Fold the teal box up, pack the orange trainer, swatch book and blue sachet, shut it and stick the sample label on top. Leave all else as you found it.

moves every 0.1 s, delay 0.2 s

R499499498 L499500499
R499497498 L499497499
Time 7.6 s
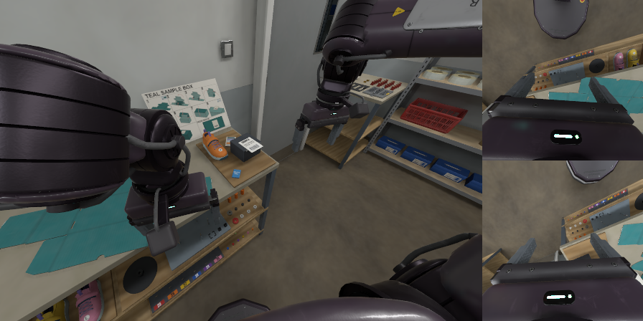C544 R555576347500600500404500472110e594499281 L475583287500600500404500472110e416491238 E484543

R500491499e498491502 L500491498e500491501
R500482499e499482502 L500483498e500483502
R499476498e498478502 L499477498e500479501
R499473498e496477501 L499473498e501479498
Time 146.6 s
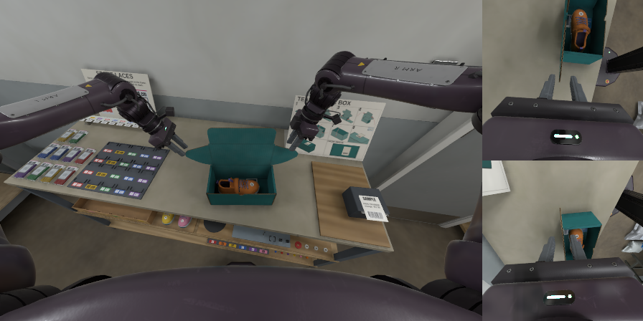C553 R549618359476597495503496400030e599530296 L445623356548587497502496400030e392545286 E500552

hold
L500498497
R500499497
hold
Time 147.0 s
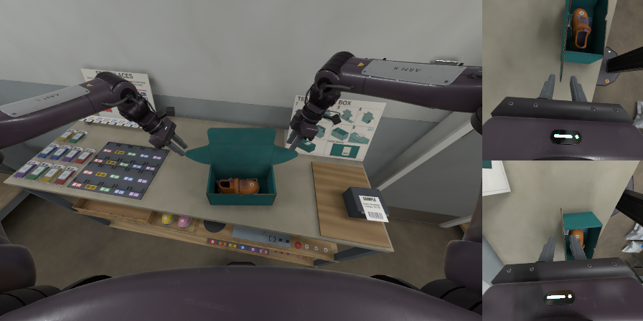C553 R549618359476597495503495400030e599530295 L445624356548587497502496400030e392545285 E500552

hold
hold
R499507498 L505505498
R497516496501501500500 L509512498501500500500
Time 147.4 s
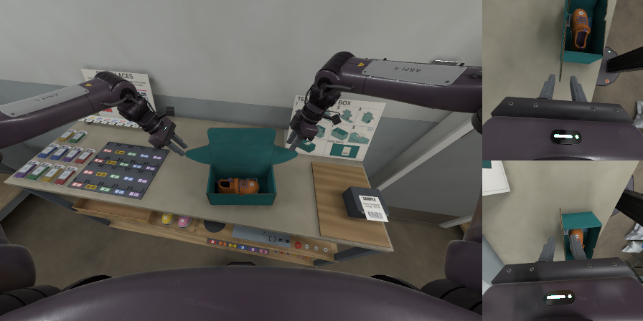C553 R549618358476597495503496400030e599530296 L445623356548587497502496400030e392545285 E500552

R494525494502501500500 L514520498503501499500
R494530494503501500500 L517524498503501499500
R494526495503501500500 L515520498502501500500
R496518496502501501500e499508503 L511514499502500500500
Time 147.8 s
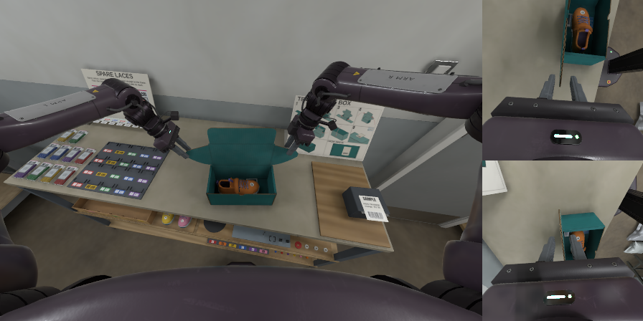C553 R547627357476597497502497400030e600536296 L450630356549587499501498400030e392549286 E500552

R498509497501501501500 L505507499
L501502498501500500500
L500499498
R500499498500500500470 L500499498500500500470
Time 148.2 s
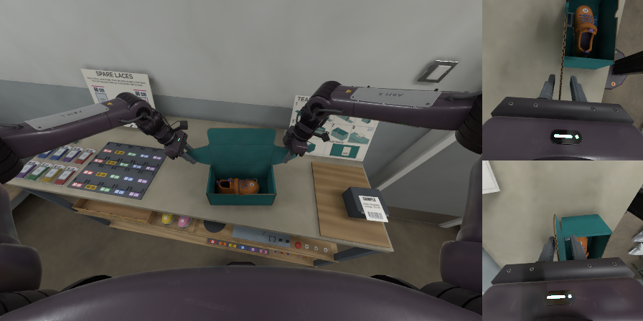C553 R545634356475597500500500400030e601538296 L453636356549587500501500400030e393551287 E500552

hold
hold
hold
hold
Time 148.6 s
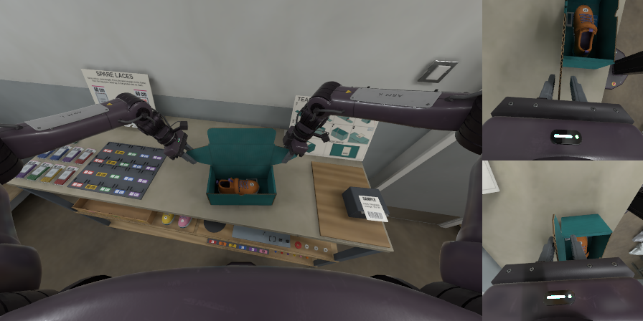C553 R545634356475597500500500400026e601538297 L453636356549587500501500400019e393551287 E500552

hold
hold
hold
R500500494500511500500 L501499492500489500500
